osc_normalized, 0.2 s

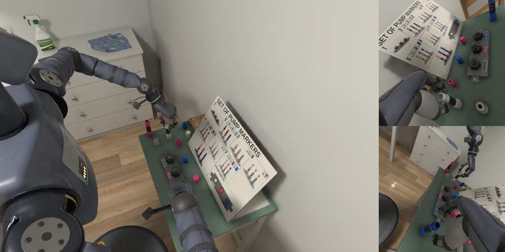R 335 -58 127, 0 0 -100, 17 99 0, 43, tips 15 18 124, 24 76 125, 6 76 125, -10 40 66, -21 39 60. L 453 342 92, 0 0 -100, -64 77 1, 18, tips 15 -28 125, 24 -62 126, 7 -61 126, -10 -41 66, -22 -40 59. Camera 243 -423 929, 26 63 -73, 91 -41 -3

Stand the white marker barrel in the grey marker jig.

[0.000, 0.000, 0.000, 0.000, 0.000, 0.000, 0.10, 0.000, 0.000, 0.000, 0.000, 0.000, 0.000, 0.000, 0.000, 0.000, 0.000, 0.000, 0.000, 0.000, 0.000, 0.000, 0.000, 0.000, 0.000, 0.000, 0.000, 0.000, 0.93, 0.002, -0.024, -0.007, -0.002, -0.006, -0.004, -0.003, -0.008, -0.004, 0.000, 0.000, 0.000, 0.000, 0.000, 0.000]
